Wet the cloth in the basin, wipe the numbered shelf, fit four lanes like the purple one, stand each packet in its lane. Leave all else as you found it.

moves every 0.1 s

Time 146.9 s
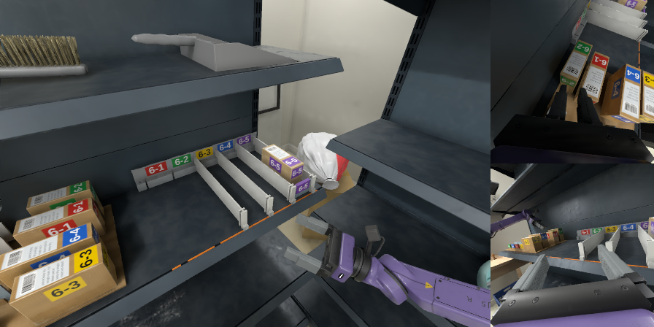C535 R524610335410485541542500591093e626585256 L358592337551568552571500429023e362580235 E500534

L443519459498519502500
L446520462498518502500
L456519468498515501500
L467515476499511501500
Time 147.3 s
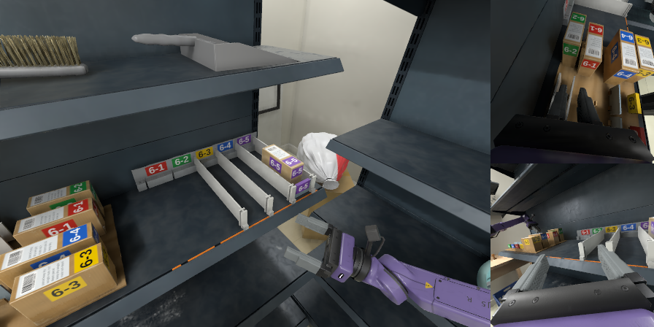C535 R524610335410485541542500591093e626585256 L342598326559570541556500417023e362579240 E500534

L481510485499507501500
hold
hold
L500501500
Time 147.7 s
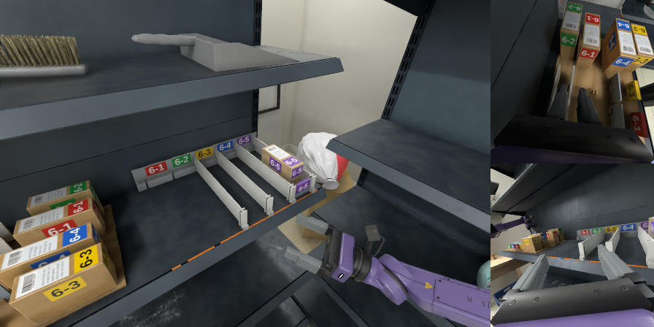C535 R524610335410485541542500591093e626585256 L338600323560570538553500415023e362579243 E500534

hold
hold
hold
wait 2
L499510500
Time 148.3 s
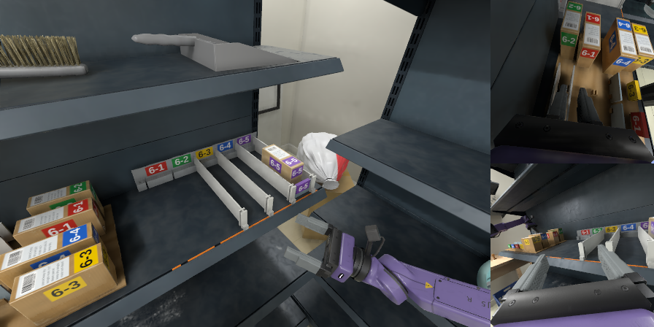C535 R523610335410485541542500591093e626585256 L338600323560570537553500415023e362579243 E500534

L498519500
L498529500
L499533500
L500531500
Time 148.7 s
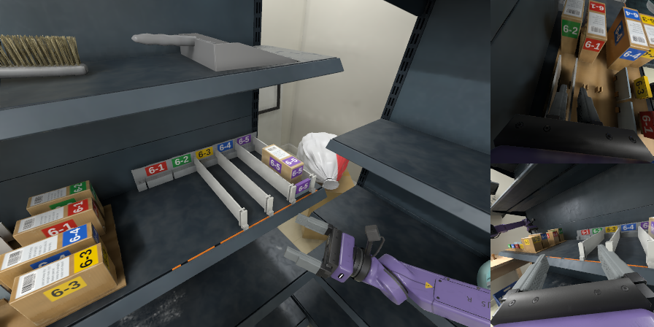C535 R524610335410485541542500591093e626585256 L338609323560570537553500415023e362580242 E500534

L500526500
L500517500
hold
hold
